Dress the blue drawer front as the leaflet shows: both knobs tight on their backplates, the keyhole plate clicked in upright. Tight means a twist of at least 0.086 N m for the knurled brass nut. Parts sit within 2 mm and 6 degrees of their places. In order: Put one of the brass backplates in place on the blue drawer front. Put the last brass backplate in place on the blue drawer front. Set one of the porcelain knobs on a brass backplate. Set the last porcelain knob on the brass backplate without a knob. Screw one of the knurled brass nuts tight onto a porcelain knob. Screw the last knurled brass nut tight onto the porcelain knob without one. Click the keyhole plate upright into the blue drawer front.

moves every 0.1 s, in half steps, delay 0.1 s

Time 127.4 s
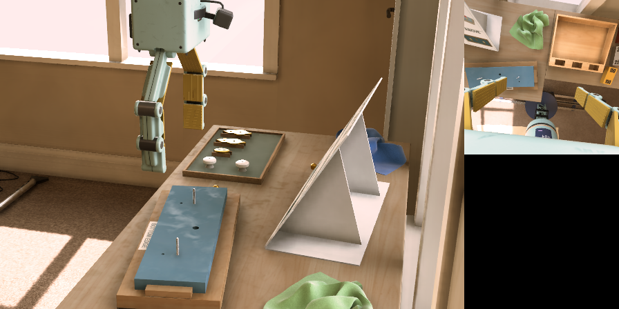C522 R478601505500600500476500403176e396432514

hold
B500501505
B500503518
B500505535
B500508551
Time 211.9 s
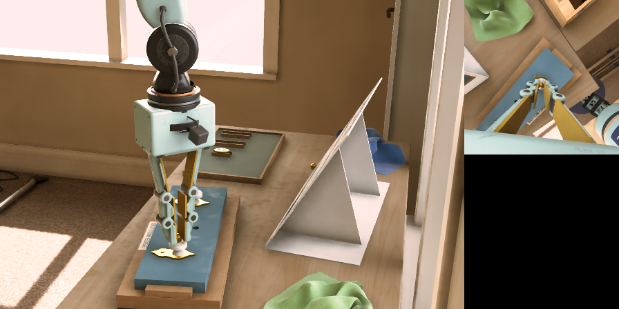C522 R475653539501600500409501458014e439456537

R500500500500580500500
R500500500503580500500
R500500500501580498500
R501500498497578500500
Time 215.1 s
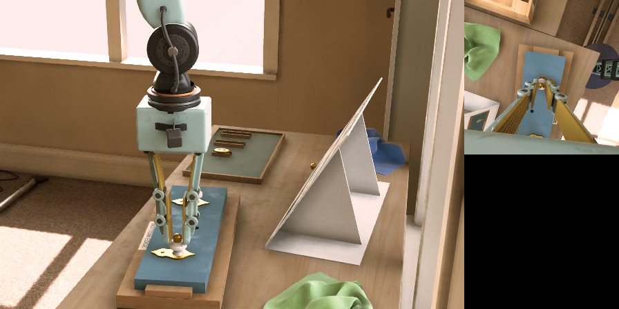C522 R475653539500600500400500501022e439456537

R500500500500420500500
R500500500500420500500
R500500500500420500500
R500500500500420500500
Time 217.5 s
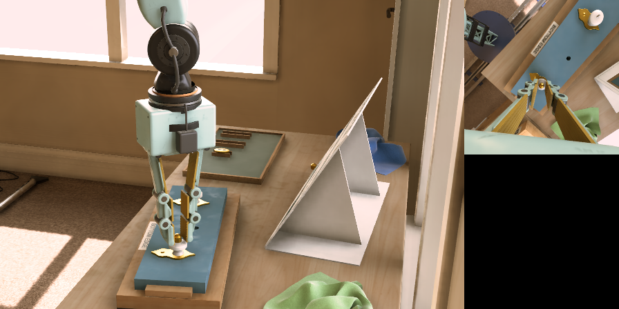C522 R475653539500600500587500550022e439456537

R500500500500418500500
R500500500500416500500
R500500500500416500500
R500500500500420500500
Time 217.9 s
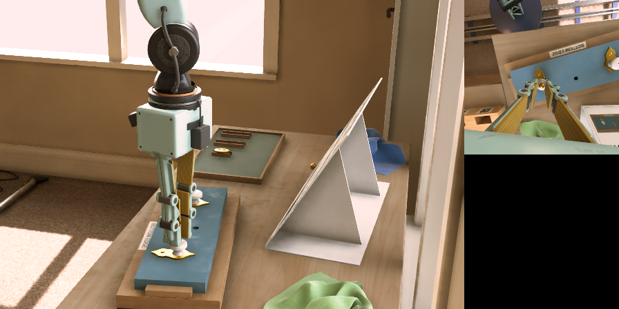C522 R475653539500600500541500591022e439456537

R500500500500446500500
R500500500500478500478
hold
hold
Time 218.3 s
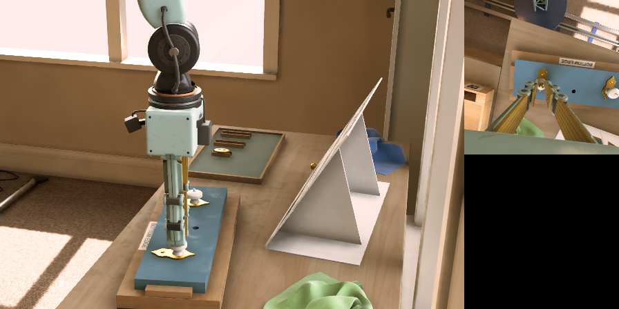C522 R475653539500600500510500600021e439456537

hold
hold
hold
R500498500500534500500
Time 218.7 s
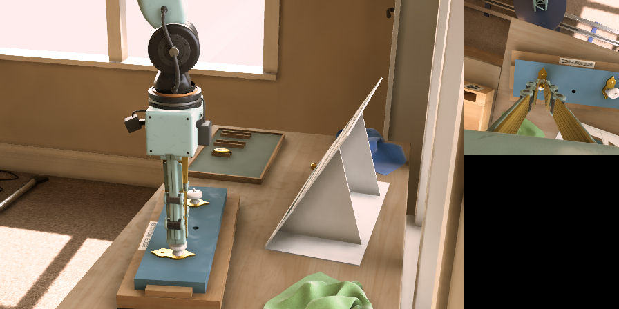C522 R475653539500600500510500599014e439456537

R500498500500570500500
R500500500500584500500
R500500500500582500500
R500500500500582500500
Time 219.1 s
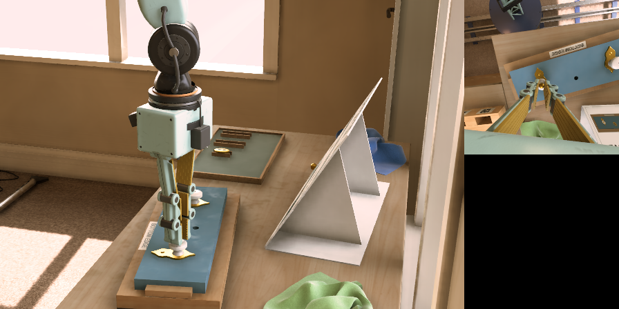C522 R475653539500600500555500583014e439456537

R500500500500584500500
R500500500500584500500
R500500500500584500500
R500500500500584500500
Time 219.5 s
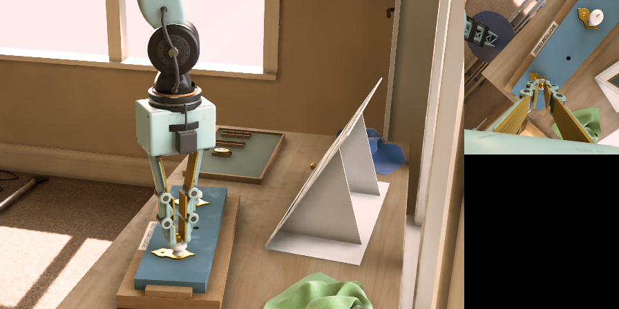C522 R475653539500600500594500535014e439456537

R500500500500582500500
R502500501500582500500
R502500501500584500500
R502500501500584500500
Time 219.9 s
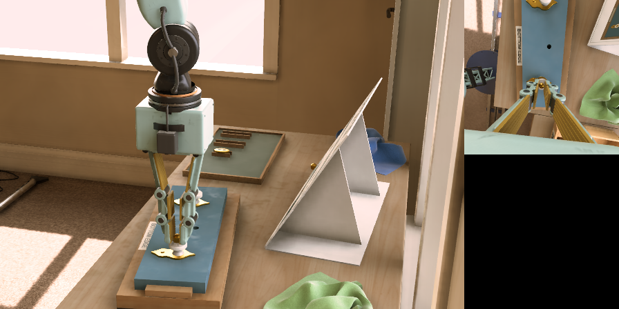C522 R475653539500600500598500481014e439456537

R502500501500582500500
R502500501500582500500
R502500501500584500500
R502500501500584500500
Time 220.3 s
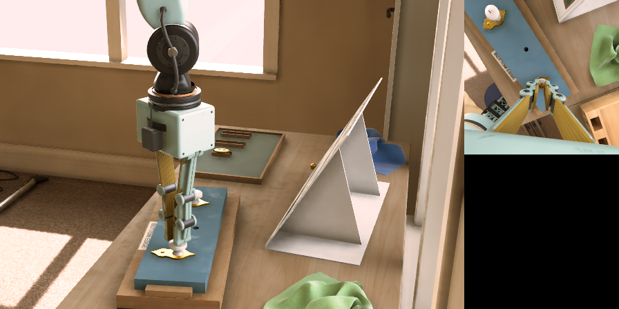C522 R475653539500600500569500427014e439456537

R502500501500582500500
R502500501500578500500
R502500501500578500500
R502500501500580500500
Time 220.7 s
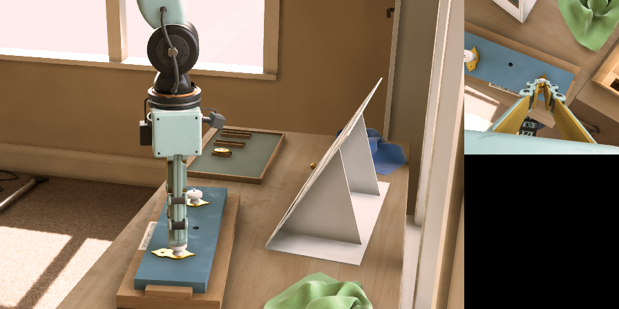C522 R475653539500600500507500400014e439456537

R502500501500580500500
R502500501500580500500
R502500501500580500500
R502500501500580500500
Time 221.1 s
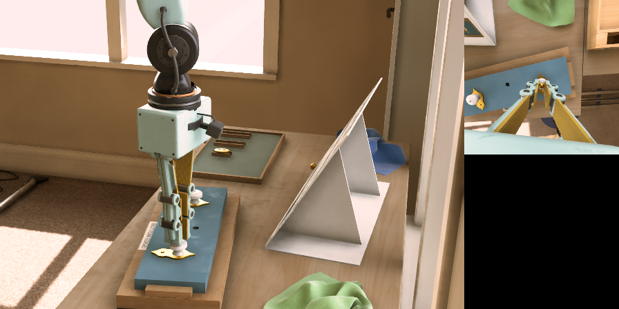C522 R475653539500600500456500410014e439456537

R500500500500578500500
R500498500500578500500
R500498500500580500500
R502500501500580500500
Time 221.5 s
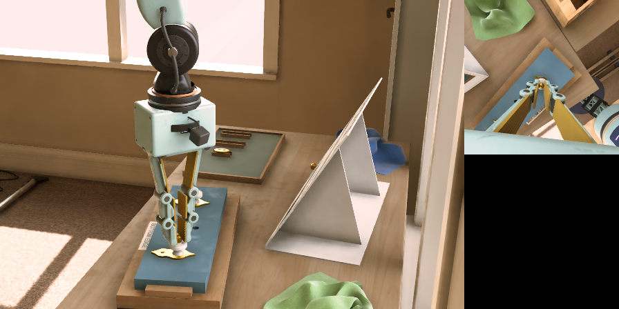C522 R475653539500600500410500457014e439456537

R500500500500580500500
R500500500500580500500
R500498500500580500500
R500500500500578500500
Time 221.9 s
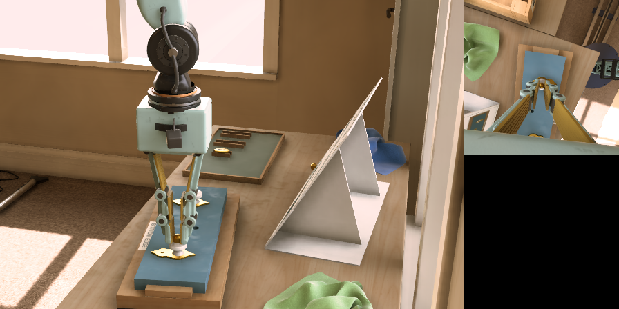C522 R475653539500600500401500516014e439456537

R500500500500578500500
R500500500500580500500
R500500500500582500500
R500500500500584500500
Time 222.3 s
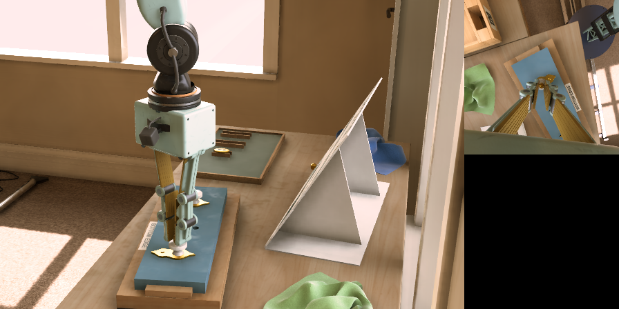C522 R475653539500600500422500563014e439456537

R500500500500584500500
R500500500500568500500
R500500500500534500500
hold
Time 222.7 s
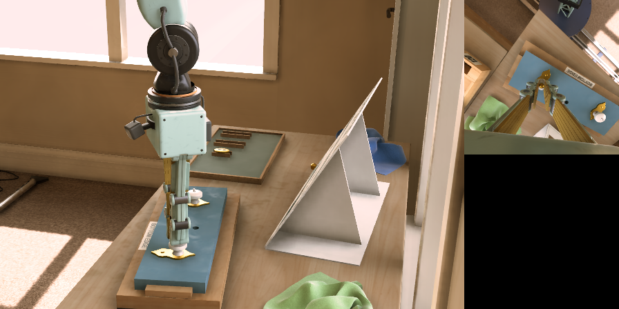C522 R475653539500600500473500596014e439456537

hold
R500500500500500500514
R500500500500500500508
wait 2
R500500500500496500500
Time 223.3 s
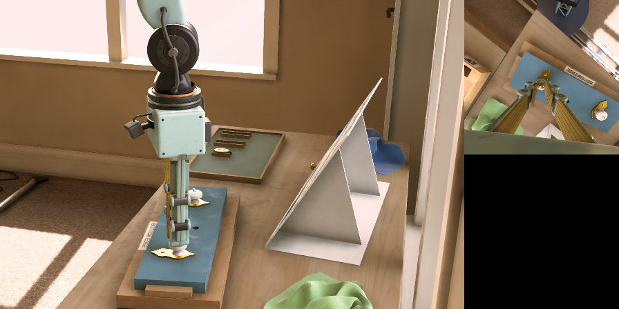C522 R475653539500600500473500596023e439456537

R500500500500470500500
R500500500500438500500
R500500500500420500500
R500500500500416500500
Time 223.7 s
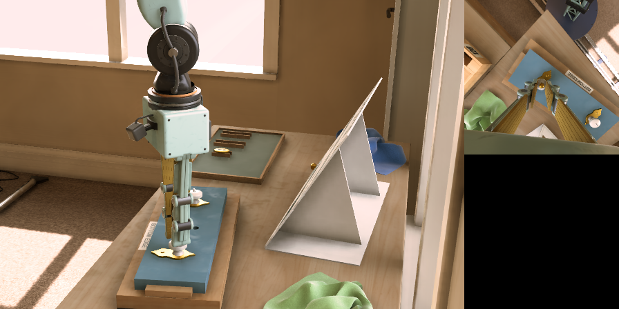C522 R475653539500600500452500588023e439456537

R500498500500416500500
R500498500500416500500
R500500500500418500500
R500502500500420500500
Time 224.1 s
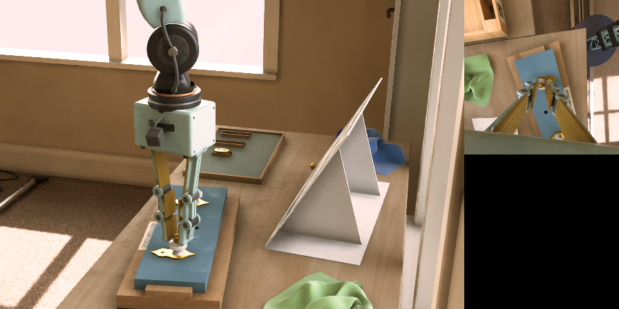C522 R475653539500600500410500543023e439456537

R500500500500420500500
R500500500500420500500
R500500500500422500500
R500500500500422500500
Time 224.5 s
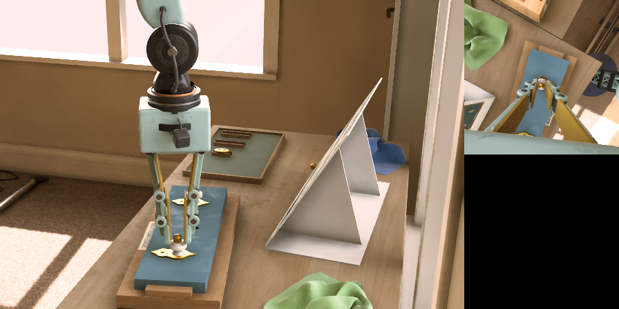C522 R475653539500600500401500484023e439456537

R500500500500422500500
R500500500500420500500
R500500500500420500500
R500500500500422500500
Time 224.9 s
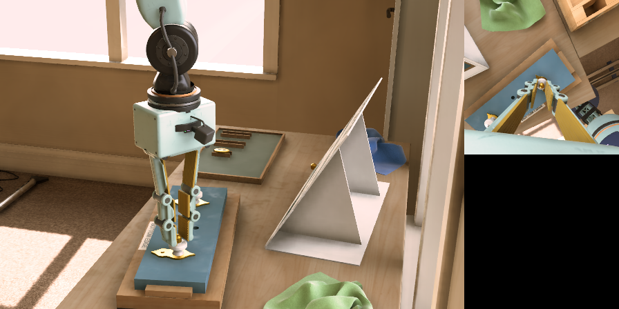C522 R475653539500600500422500438023e439456537

R500500500500422500500
R500500500500420500500
R500500500500420500500
R500500500500420500500
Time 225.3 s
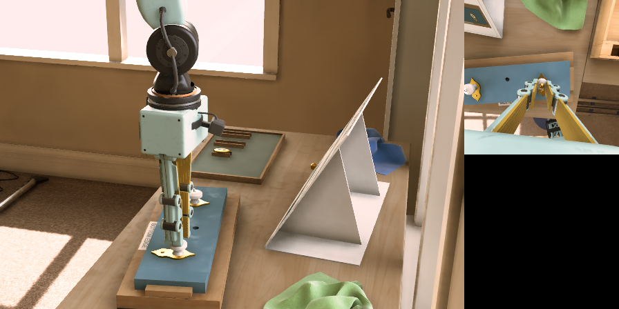C522 R475653539500600500478500402023e439456537

R500500500500420500500
R500500500500418500500
R501500498500418500500
R500500500500416500500
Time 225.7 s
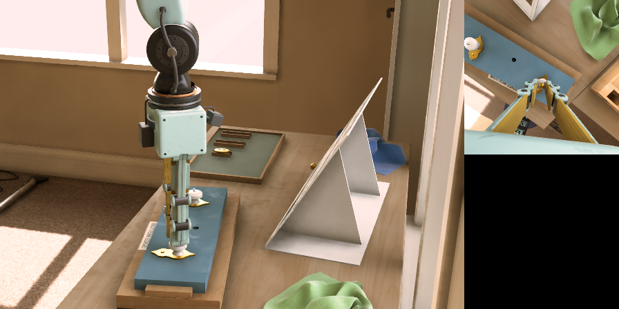C522 R475653539500600501537501407023e439456537

R500500500500416500500
R500500500500418500500
R500500500500418500500
R500500500500416500500
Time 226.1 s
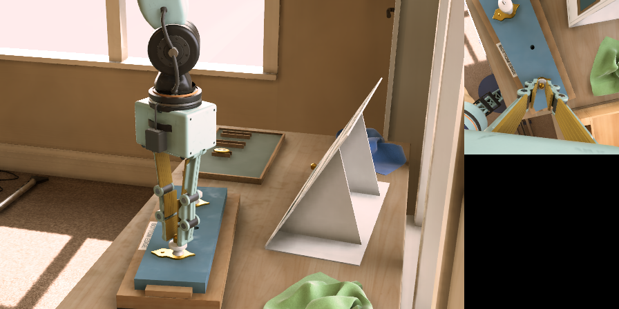C522 R475653539499600500585501447023e439456537

R500500500501416498500
R500500500501418498500
R500500500500418500500
R500500500498418499500
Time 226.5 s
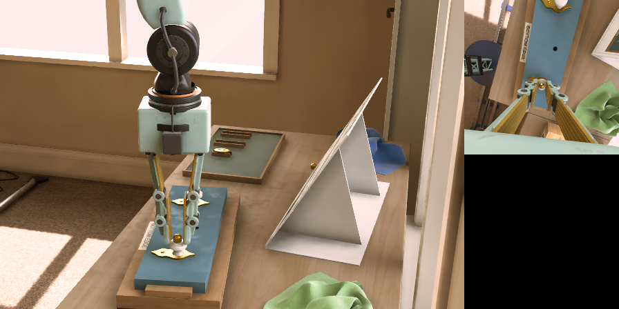C522 R475653539500600501600500506023e439456537

R500500500500416500500
R500500500500416500500
R503500500500418500500
R500500500500418500500
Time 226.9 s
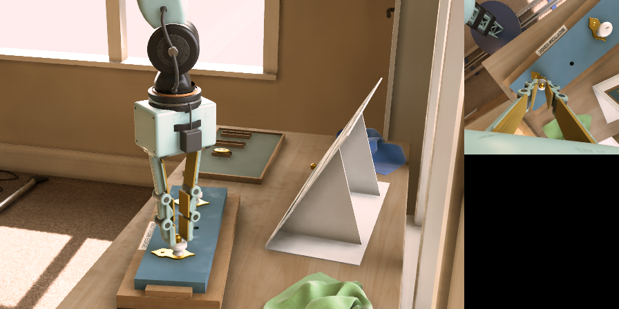C522 R476653539500600500577500564023e439456537

R500500500500418500500
R500500500500418500500
R500500500500436500500
R500500500500468500500
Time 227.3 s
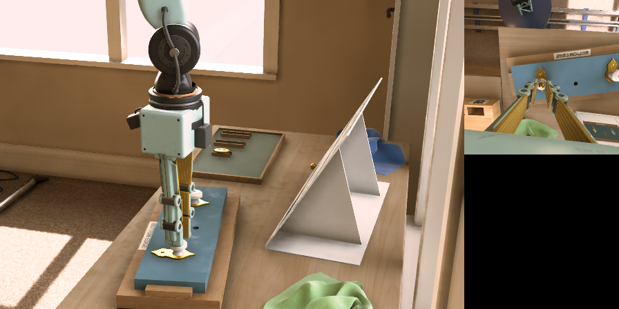C522 R476653539500600500526500597023e439456537

R500500500500492500478
hold
hold
hold
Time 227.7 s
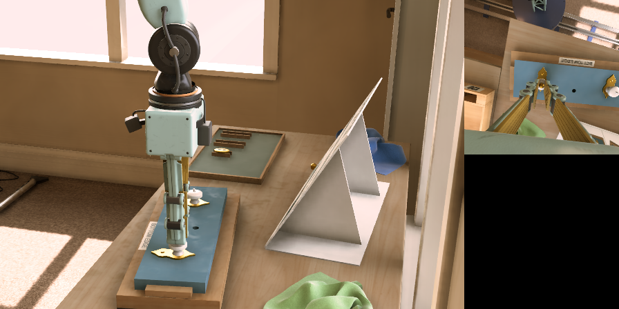C522 R476653539500600500512500599014e439456537

hold
hold
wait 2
R500500500500536500500
R500500500500570500500
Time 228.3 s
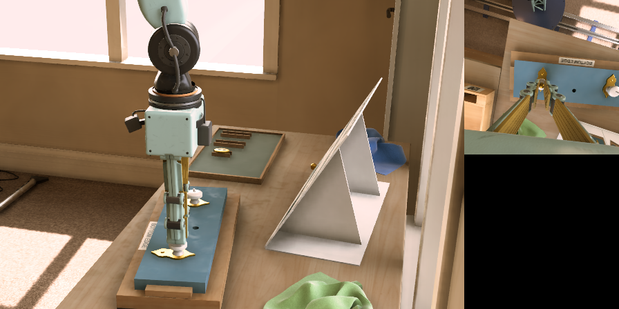C522 R476653539500600500512500599014e439456537

R500500500500584500500
R500500500500584500500
R500500500500584500500
R500500500500584500500
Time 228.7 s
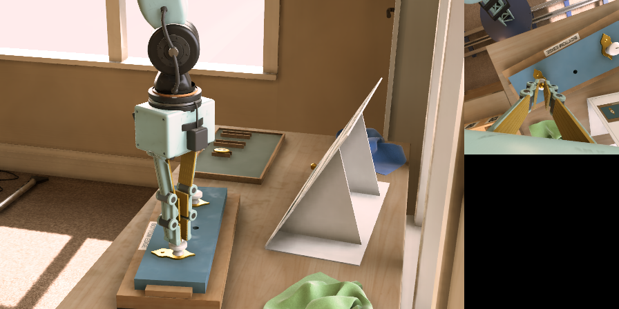C522 R475653539500600500570500572014e439456537

R500500500500584500500
R500500500500584500500
R502500501500584500500
R502500501500584500500
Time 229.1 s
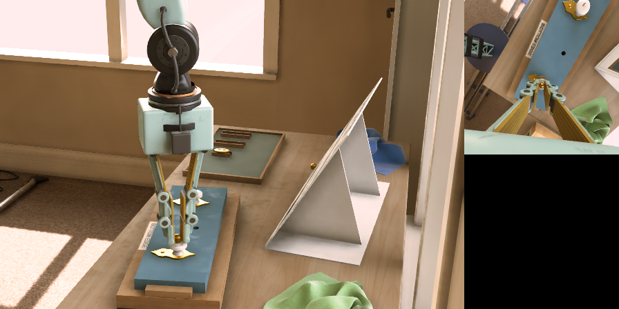C522 R475653539500600500599500517014e439456537

R502500501500584500500
R502500501500586500500
R502500501500584500500
R502500501500582500500
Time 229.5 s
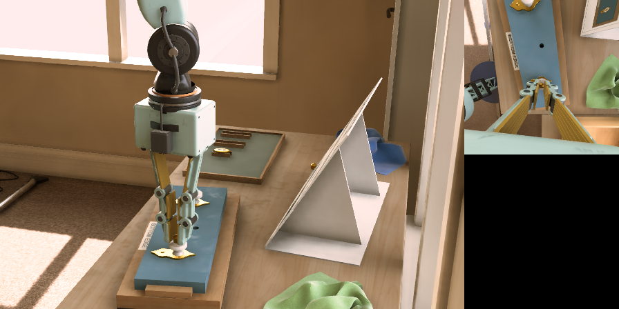C522 R475653539500600500589500455014e439456537

R502500501501582498500
R500502500501582498500
R500504500500582500500
R500504500502582501500
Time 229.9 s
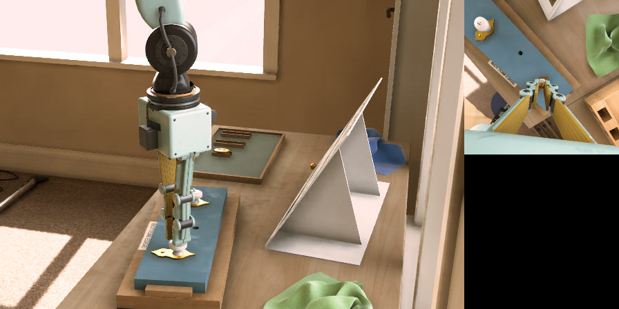C522 R476653539501600500548500412015e439456537

R500504500502582501500
R498504499500580500500
R500504500500580500500
R499502502500582500500
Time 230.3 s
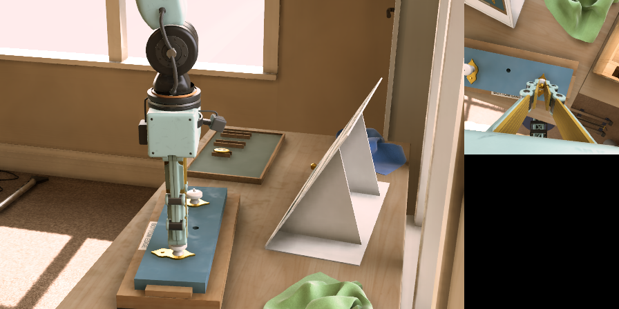C522 R476653539501600500490500400014e439456537

R499502502502582501500
R499502502500582500500
R500502500500582500500
R499502502500580500500
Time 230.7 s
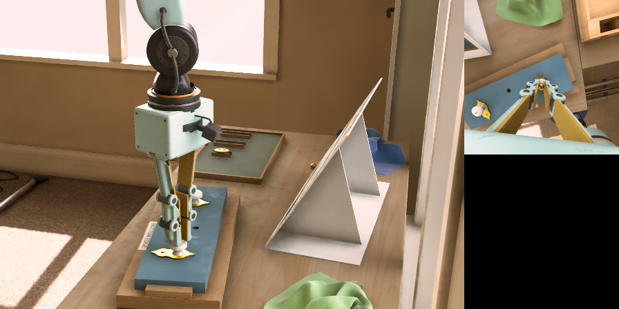C522 R476654539500600500435500424014e439457537

R499502502502580501500
R500500503502576501500
R502500501500548500500
R500500500501518498500
